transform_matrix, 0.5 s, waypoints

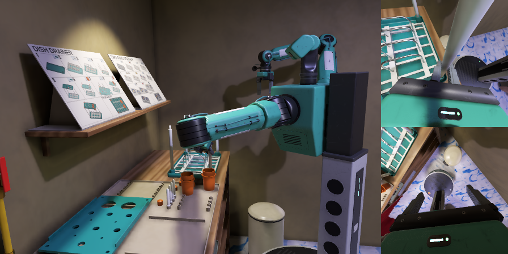R 399 -179 425, 0 0 -100, 0 -100 0, 110. L 437 261 142, 10 -76 -64, -99 -13 0, 17. Base. Camera -530 1232 546, 74 -64 -19, -66 -75 -4
right matrix: 1.000 0.001 0.001 0.399 0.001 -1.000 -0.002 -0.179 0.001 0.002 -1.000 0.425; gripper: 0.110
left matrix: 0.086 -0.991 0.103 0.437 -0.638 -0.134 -0.758 0.261 0.765 0.000 -0.644 0.142; gripper: 0.017
base: 0.000 0.000 0.000

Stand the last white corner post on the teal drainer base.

right matrix: 1.000 0.001 0.001 0.399 0.001 -1.000 -0.001 -0.179 0.001 0.001 -1.000 0.425
left matrix: 0.087 -0.991 0.102 0.437 -0.637 -0.134 -0.759 0.261 0.766 0.001 -0.643 0.129; gripper: 0.010
